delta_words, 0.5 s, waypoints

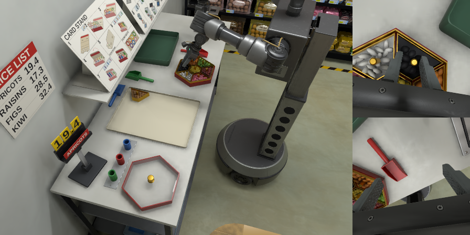R 164 983 1631, 0 100 0, 56 0 83, 110. L 45 1111 1347, -50 87 -4, -8 1 100, 32. Base. Camera 1186, 0 78 63, 100 1 0

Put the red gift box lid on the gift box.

R near 1 L left 39 up 27 near 177 cw 1 tipright 3 open 28 B500500500
